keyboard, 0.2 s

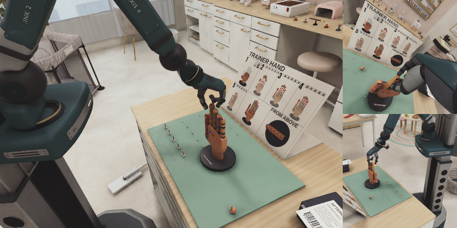R 86 445 647, -1 99 11, 100 0 9, 14, tips 16 27 124, 16 67 125, 6 43 74. Base. Camera 685, -7 58 81, 99 12 0

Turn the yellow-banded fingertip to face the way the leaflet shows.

> x1
